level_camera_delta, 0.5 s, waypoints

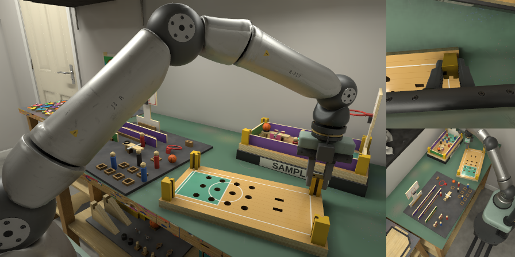R 307 316 507, 0 100 0, 92 0 -40, 23. Base. Camera 1221, 0 33 94, 100 -1 0

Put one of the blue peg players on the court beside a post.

R500501500500500500519
